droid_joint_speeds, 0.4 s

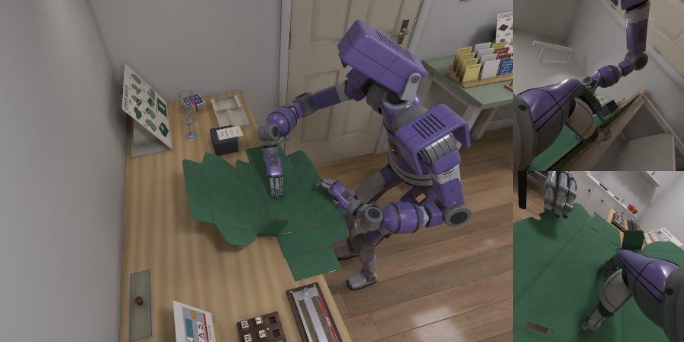R joints 72 38 -51 96 82 -70 -46, 487 -80 815, 2 3 -100, 8 100 3, 96, tips 15 -12 122, 21 105 125, 2 107 125, -13 107 122. L joints -2 15 -4 124 103 -49 -91, 316 19 837, 41 -72 -56, -28 49 -83, 40, tips 17 -17 124, 21 -72 125, 4 -72 125, -12 -73 121. Torso joints 394. Base. Camera 781 787 1820, -17 -68 -71, -97 26 -2

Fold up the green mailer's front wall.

[0.00, 0.00, 0.00, 0.00, 0.00, 0.00, 0.00, 0.00, 0.000, 0.000, 0.000, 0.000, 0.000, 0.000, 0.003, 0.001, 0.001, 0.000, 0.000, 0.000, 0.47, 0.24, -0.12, 0.22, -0.65, 0.16, 1.08, 0.74, -0.005, -0.008, -0.001, 0.000, 0.000, 0.000, 0.000, 0.000, 0.000, 0.000, 0.000, 0.000, 0.000, 0.000, 0.000, 0.000]
